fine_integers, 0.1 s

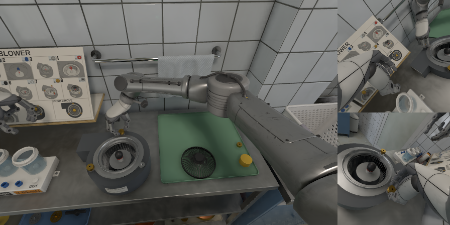R 616 165 117, 0 -1 -100, -40 92 -1, 17, tips 16 33 134, 26 68 135, 7 66 135, -11 43 68. L 530 438 278, 0 0 -100, -94 34 0, 40, tips 14 -22 134, 25 -79 135, 7 -79 135, -11 -43 71. Base. Camera 138 -3 663, 72 -7 -69, -9 -100 0
61583,16452,11707,6454,-30717,189,1707,1575,3339,13397,2565,6752,13489,691,6581,13493,-1059,4330,6789,53036,43789,27754,18018,-25719,44,4020,1397,-2239,13375,2519,-7880,13503,691,-7879,13510,-1097,-4310,7139,0,0,0

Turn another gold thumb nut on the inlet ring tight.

61574,16332,11714,1024,-31366,55,240,1675,4639,12997,2465,6252,13289,591,5881,13193,-1060,4332,6553,53000,43671,27837,18029,-25729,23,4057,1435,-2243,13355,2515,-7875,13505,694,-7873,13513,-1100,-4389,7062,-2,7,7
